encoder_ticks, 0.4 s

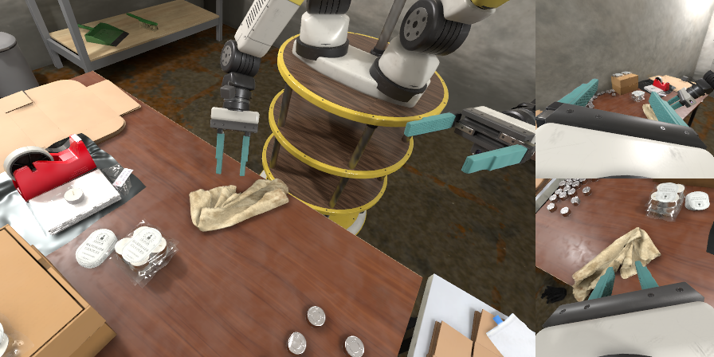R joints -34 56 -44 129 130 56 31, 603 -59 63, 54 39 -74, 59 -81 0, 45. L joints 48 23 -5 135 90 82 0, 515 292 316, 82 -57 -7, -57 -78 -26, 110. Camera 974 244 586, -59 -31 -75, -59 80 13
1656,2689,1543,3519,3530,2689,2396,45,2590,2315,1987,3579,3078,2983,2043,110

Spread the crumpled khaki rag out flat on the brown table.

1669,2745,1574,3477,3571,2691,2390,18,2590,2315,1987,3579,3077,2983,2043,110
